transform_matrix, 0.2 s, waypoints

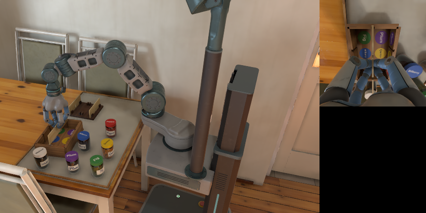R 617 144 111, -1 7 -100, -85 52 4, 4, tips 0 -11 156, 12 0 156, 0 12 157, -11 0 156. Base. Camera -196 1016 951, 28 -79 -55, -93 -36 4
matrix: -0.522 -0.853 -0.012 0.617 -0.851 0.520 0.066 0.144 -0.050 0.045 -0.998 0.111; gripper: 0.004; thumb: 0.000 -0.011 0.156; index: 0.012 0.000 0.156; middle: 0.000 0.012 0.157; ring: -0.011 0.000 0.156
base: 0.000 0.000 0.000

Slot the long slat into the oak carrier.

matrix: -0.522 -0.853 -0.011 0.617 -0.851 0.520 0.066 0.143 -0.051 0.044 -0.998 0.103; gripper: 0.000; thumb: 0.000 0.012 0.140; index: -0.022 0.000 0.129; middle: 0.000 -0.025 0.127; ring: 0.024 0.000 0.128
